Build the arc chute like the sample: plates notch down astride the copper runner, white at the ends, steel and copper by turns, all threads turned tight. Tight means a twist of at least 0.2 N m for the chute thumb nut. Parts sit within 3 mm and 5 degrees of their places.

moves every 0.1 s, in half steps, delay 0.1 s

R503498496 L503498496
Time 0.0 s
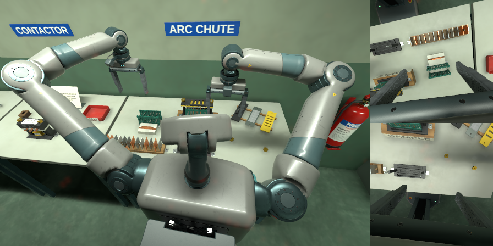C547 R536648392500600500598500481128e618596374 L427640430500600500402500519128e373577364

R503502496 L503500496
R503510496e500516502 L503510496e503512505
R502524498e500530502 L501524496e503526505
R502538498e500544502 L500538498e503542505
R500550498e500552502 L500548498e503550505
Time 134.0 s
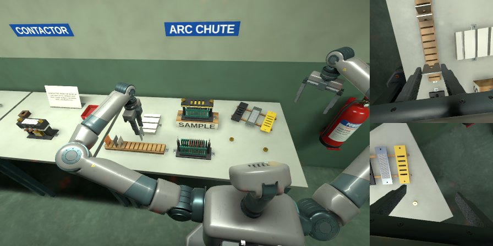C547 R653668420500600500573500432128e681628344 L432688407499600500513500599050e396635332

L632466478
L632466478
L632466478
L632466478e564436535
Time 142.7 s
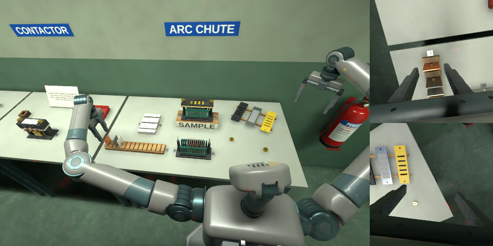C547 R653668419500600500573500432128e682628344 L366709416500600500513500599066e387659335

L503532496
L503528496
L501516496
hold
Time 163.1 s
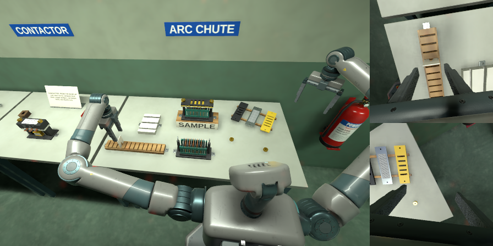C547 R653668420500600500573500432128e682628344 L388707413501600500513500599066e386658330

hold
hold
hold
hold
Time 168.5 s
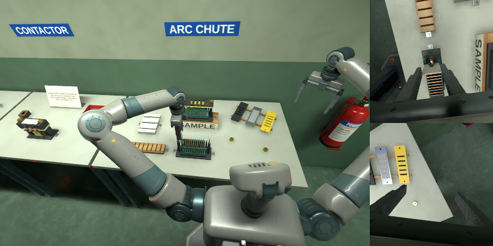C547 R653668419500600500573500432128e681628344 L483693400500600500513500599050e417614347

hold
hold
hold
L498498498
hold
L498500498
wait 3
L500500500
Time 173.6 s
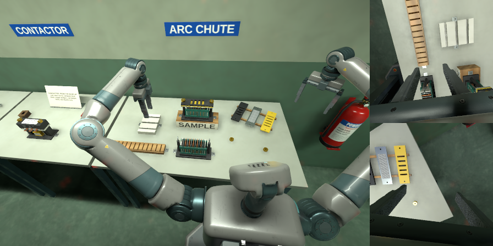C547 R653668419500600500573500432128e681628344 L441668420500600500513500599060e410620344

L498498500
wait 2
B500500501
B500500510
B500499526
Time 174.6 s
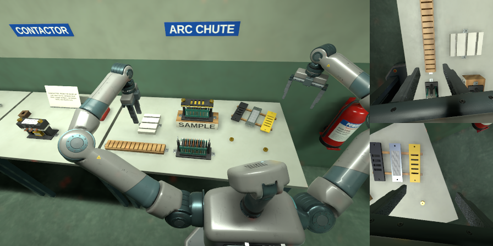C547 R633668433500600500582500443128e670628365 L423668404500600500499500600060e402620320

B499498558
B499499546
B499500530
B500500513
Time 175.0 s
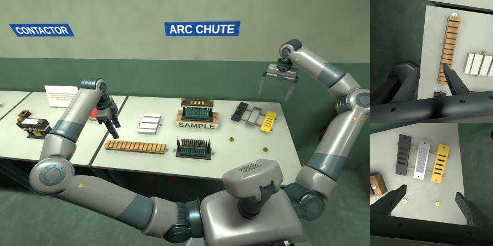C547 R609668444500600500590500456128e658628381 L406668383500600500484500599060e398620300

hold
hold
hold
hold
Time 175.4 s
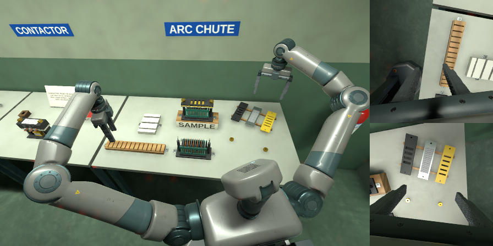C547 R607668445500600500590500457128e657628381 L405668382500600500482500598060e398620299

L501498496
hold
hold
R502494502
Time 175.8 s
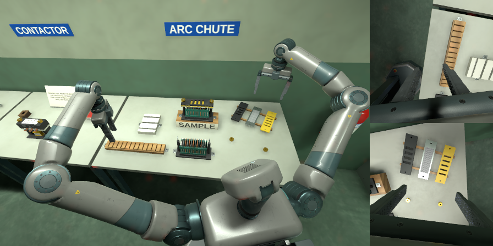C547 R607668445500600500590500457128e657628381 L405668382500600500482500598060e398620299

R501496506500502500460
R501524520500504500460
R503562535500506500462
R503594547500506500500
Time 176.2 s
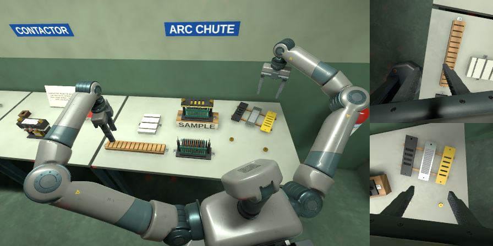C547 R607671448500600500590500456075e656630383 L405668382500600500482500598060e398620299

R505606553500506500500e495546534
R504610555500508500500e491546535
R505610553502508500500e491546535
R503610551502510500500e489550537
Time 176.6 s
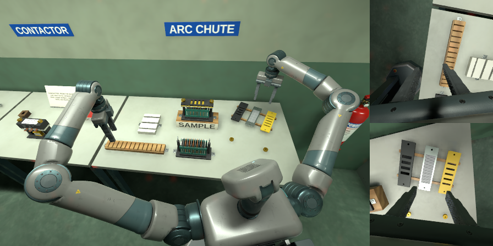C547 R608691458500600499587500452075e656638389 L405668382500600500482500598060e398620299

R503612547502508500500e489552535
R503610539502506500500e492552531
R502606529e496550526
R502592516e499544520
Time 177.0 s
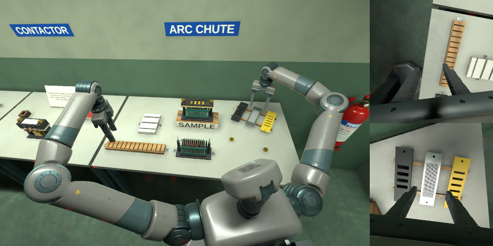C547 R608711466500600500585500448075e654647395 L405668382500600500482500598060e398620299

R501576506e502536514
R500554502
R500536498
R500518498
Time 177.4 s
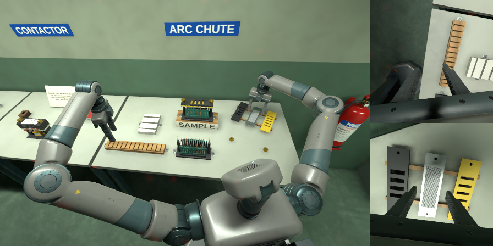C547 R608723467500600500585500448075e655652396 L405668382500600500482500598060e398620299

hold
hold
hold
R500508498
R500520498
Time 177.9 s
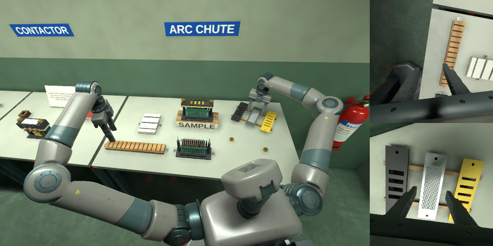C547 R608724467500600500585500448075e656652396 L405668382500600500482500598060e398620299

R500530498
R500534498
R500530498
R500522498
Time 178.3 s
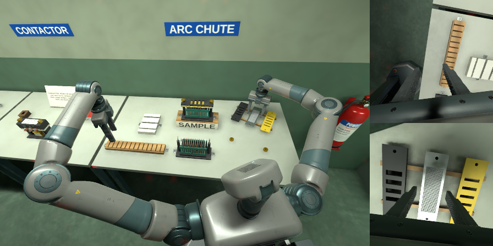C547 R608729467500600500586500448075e656655397 L405668382500600500482500598060e398620299

R500512498
hold
hold
R500498498500500500474
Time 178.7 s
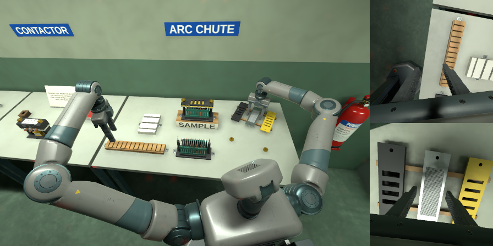C547 R608732467500600500585500448075e656656397 L405668382500600500482500598060e398620299

hold
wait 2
R500496498
R500480498500500500490
R499462496
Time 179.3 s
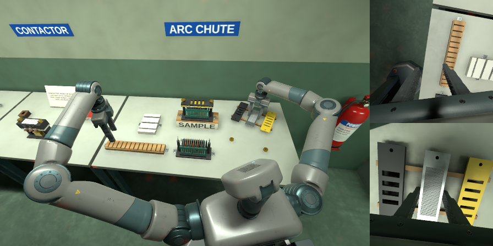C547 R608732467500600500585500448057e656656397 L405668382500600500482500598060e398620299

R488432488
R471414478500502500500e482456495
R452420467500512500500e476452497
R437440459498524500500e474458498
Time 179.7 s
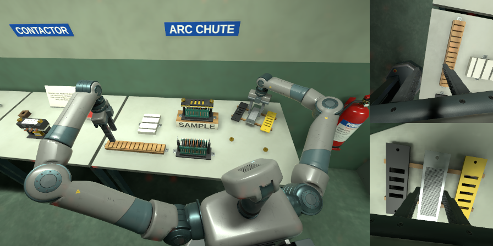C547 R605720465500600500585500447057e655649396 L405668382500600500482500598060e398620299

R419460446498532500500e472464500
R406466438500534500500e465464503
R395468430500532500500e461464505
R393468430500532502500e455460506
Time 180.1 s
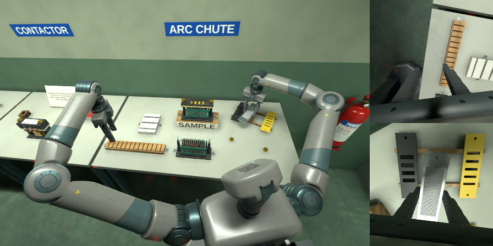C547 R590713456501600500574500432057e649642395 L405668382500600500482500598060e398620299

R393468428500532502500e449458507
R395470430500534502500e443458506
R393470430500534502500e437458505
R395470430500534502500e431458504
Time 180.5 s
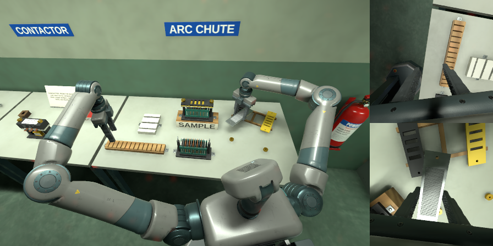C547 R571708443500600500558500419057e640634396 L405668382500600500482500598060e398620299

R395470428498532502500e427456502
R395468428500532502500
R395470428500534500500
R395468430500534500500
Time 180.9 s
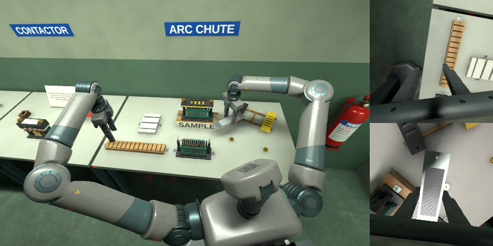C547 R552703431500600500541500409057e627625395 L405668382500600500482500598060e398620299

R395470430500534500500e410458491
R395468430500532502500e409456485
R395470430500532502500e406458480
R395470428500532502500e404462478
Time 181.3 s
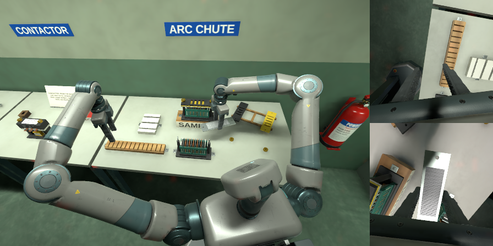C547 R532698419500600500521500402057e611617392 L405668382500600500482500598060e398620299

R395470430500534502500e402466476
R397470431500534502500e401468472
R402472434500532502500e406472468
R413476441500530500500e414476467
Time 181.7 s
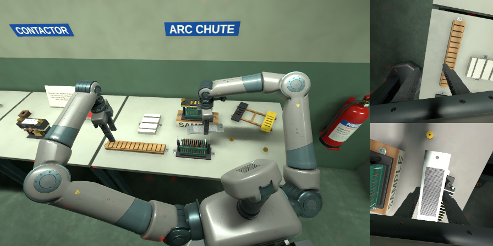C547 R513693406500600500500500400057e593611387 L405668382500600500482500598060e398620299

R434496454500522500500
R456516469500514502500
R478530483
R493528493
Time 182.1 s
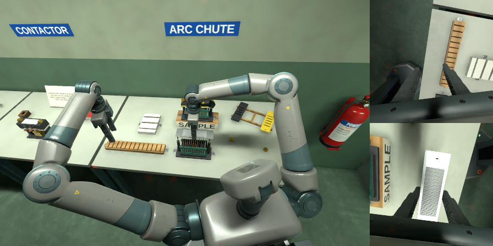C547 R502693399500600500487500401057e584609384 L405668382500600500482500598060e398620299

R501518496
hold
hold
hold
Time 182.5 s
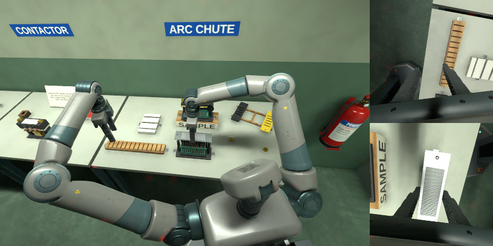C547 R501697398500600500487500401057e584610385 L405668382500600500482500598060e398620299

hold
R505500497
R505504495
R505508495
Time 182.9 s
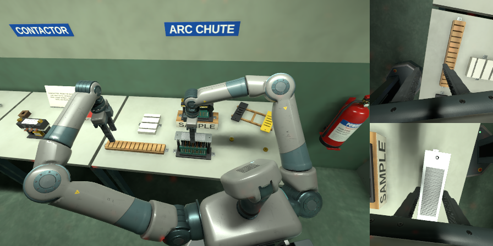C547 R501697398500600500487500401057e584610385 L405668382500600500482500598060e398620299

R503512496
hold
R502504498
hold
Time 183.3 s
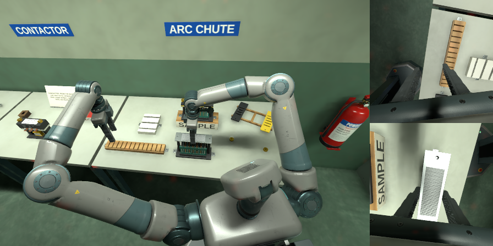C547 R501699398500600500487500401057e584611385 L405668382500600500482500598060e398620299

hold
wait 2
R502512498
R502528498
R502542498
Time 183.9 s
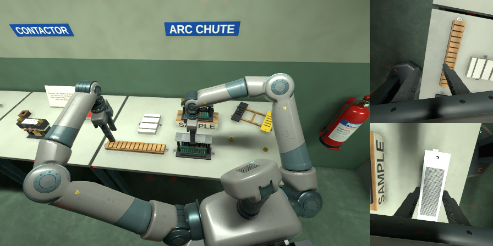C547 R501700398500600500487500401057e583612386 L405668382500600500482500598060e398620299

R502540498500500500500
R503530496
R502518498
R502506498
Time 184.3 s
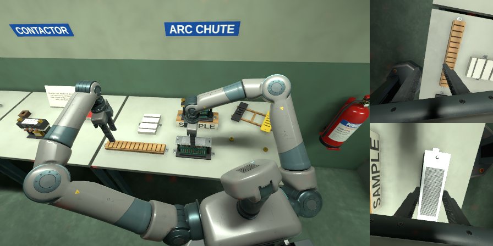C547 R501707398500600500487500401057e582614388 L405668382500600500482500598060e398620299

hold
hold
hold
R502500498500500500511
hold
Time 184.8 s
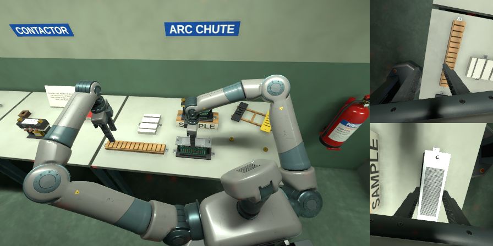C547 R501708398500600500487500401058e582614388 L405668382500600500482500598060e398620299

hold
hold
R502488498e497494493
R502470498
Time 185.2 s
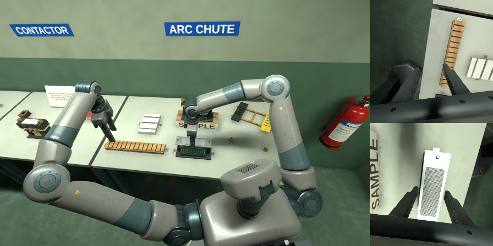C547 R501708398500600500487500401068e582614388 L405668382500600500482500598060e398620299

R512444502
R527418508
R548418517500494500508
R569442526500482500500
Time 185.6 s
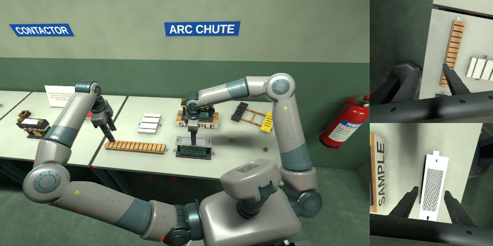C547 R505696399500600500488500401068e587610385 L405668382500600500482500598060e398620299

R590476537500472500500e583508516
R609500546500468500500e598518522
R622512550500468500500
R626514550500468500500
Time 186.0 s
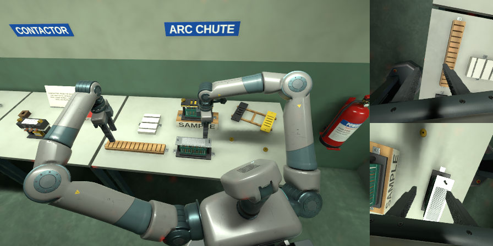C547 R522694407499600500506500400076e605612388 L405668382500600500482500598060e398620299

R626514550500468498500
R626514550500468498500e606538511
R624516550500468498500e602540507
R626516550500468500500e603542501
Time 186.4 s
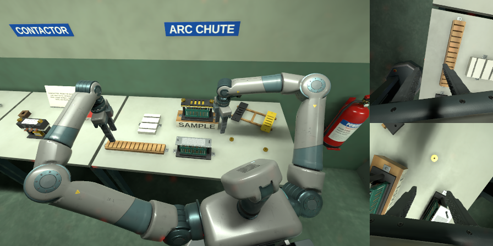C547 R544697417500600500525500403076e625619391 L405668382500600500482500598060e398620299

R626516550500468498500
R626516552500470498500
R626516552500470498500
R626516552500468500500e587550488
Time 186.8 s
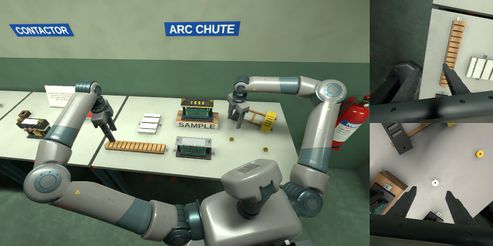C547 R566700426500600500544500410076e643627390 L405668382500600500482500598060e398620299

R626516552500468500500e581546483
R626516550500468500500e573544482
R626516550502468498500
R624516550502468498500
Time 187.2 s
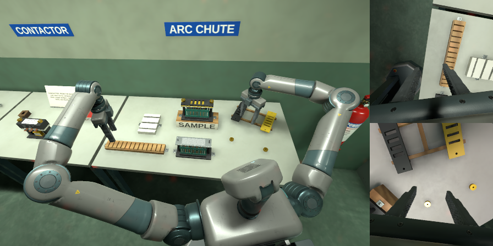C547 R588703436499600499561500421076e658636387 L405668382500600500482500598060e398620299

R624516552502468498500
R624516552500470498500e547540482
R622516550500468498500e539534483
R615516547500466498500e532532486
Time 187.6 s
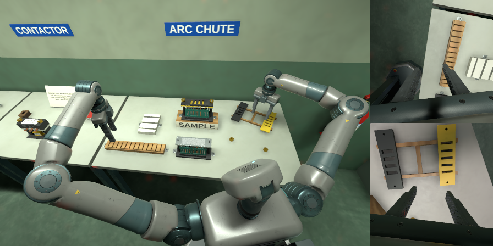C547 R610706446499600500575500434076e668644383 L405668382500600500482500598060e398620299

R603526541500468498500e527534492
R590544535500476498500
R569560528502484498500
R544570518
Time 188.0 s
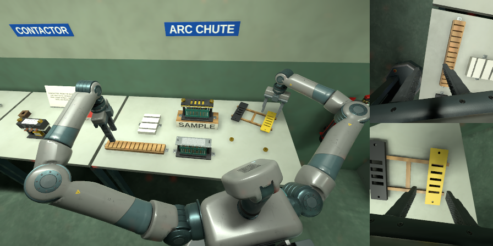C547 R627713453500600499585500447076e673650382 L405668382500600500482500598060e398620299

R523564509
R508550501
R502530498
hold
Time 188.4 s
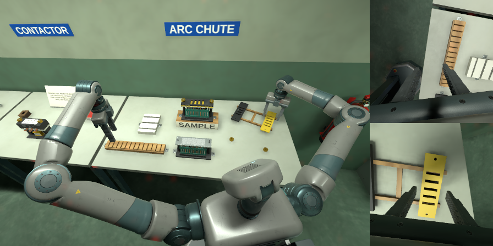C547 R630723454500600500585500448076e675655382 L405668382500600500482500598060e398620299

hold
hold
R498508498
R497520495
R497530495
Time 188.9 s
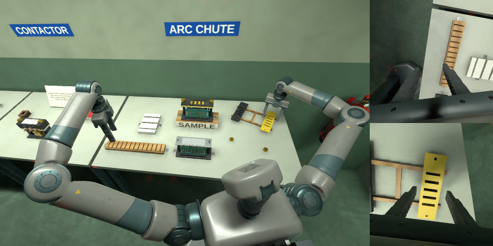C547 R629724454500600500585500448076e675656382 L405668382500600500482500598060e398620299

R498534498e497508506
R500528498
R500520498
R500510498
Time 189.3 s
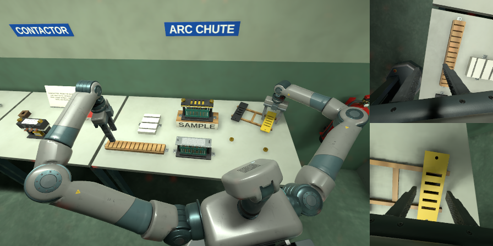C547 R629730454500600500585500448076e675657382 L405668382500600500482500598060e398620299

hold
hold
R500498498500500500473
hold
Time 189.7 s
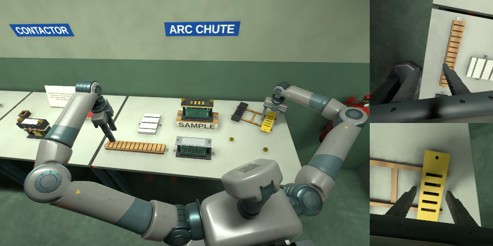C547 R629731454500600500585500448074e675658382 L405668382500600500482500598060e398620299

hold
hold
R500496498
R500482498
R497462495
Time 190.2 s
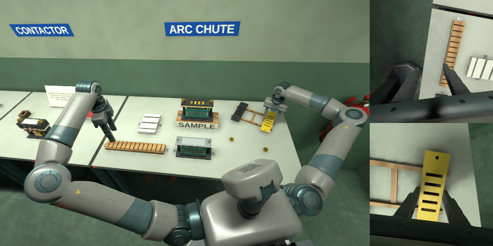C547 R629731454500600500585500448058e675657382 L405668382500600500482500598060e398620299

R483434492
R464416483500502500500
R443422474500512500500
R424442465500524500500e470458510
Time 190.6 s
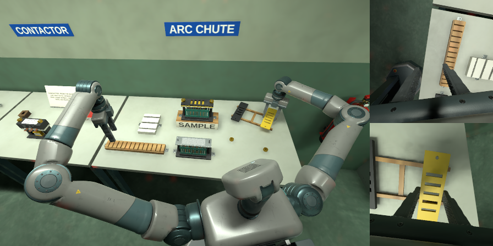C547 R624718452500600500584500446058e673652382 L405668382500600500482500598060e398620299

R407462458500530500500e465460515
R394468452500532502500e459460518
R386470449500530502500e454462522
R382472447498530502500e446460525
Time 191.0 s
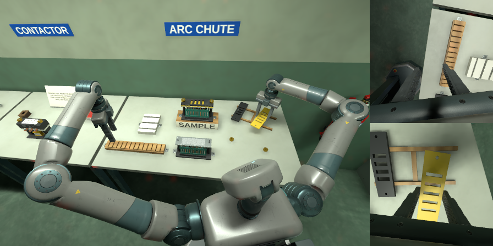C547 R606712444500600501572500431058e667645384 L405668382500600500482500598060e398620299

R384472447498530500500e442458526
R384472447500530502500e436456525
R384472447500530502500e432456523
R384472447500530502500e426456522
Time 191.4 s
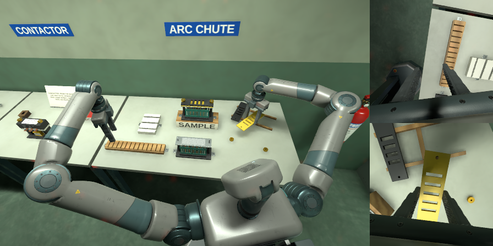C547 R585708435500600500558500419058e656637388 L405668382500600500482500598060e398620299

R384472447500530502500e420456523
R384472447500530500500e414454520
R384472447500530500500e411454518
R384472447500530502500e405454513
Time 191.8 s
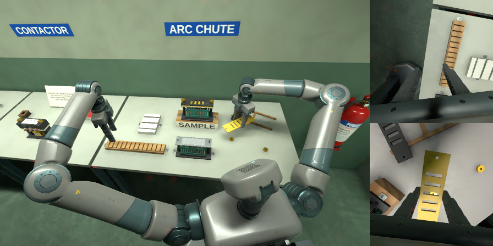C547 R564703426501600500542500409058e642628391 L405668382500600500482500598060e398620299

R384472449500530502500e404454508
R384472449500530502500e400456504
R384472447500530502500e397458501
R386472447500530502500e396462495
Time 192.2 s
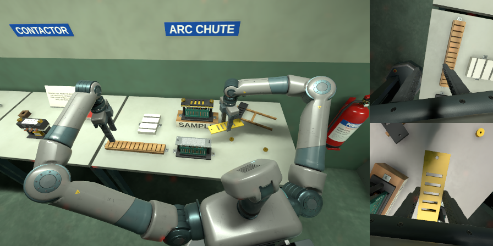C547 R543699417501600500524500403058e624620392 L405668382500600500482500598060e398620299

R386472447500530502500e394464491
R386472447502530500500
R384472449502530500500
R386472449500530502500
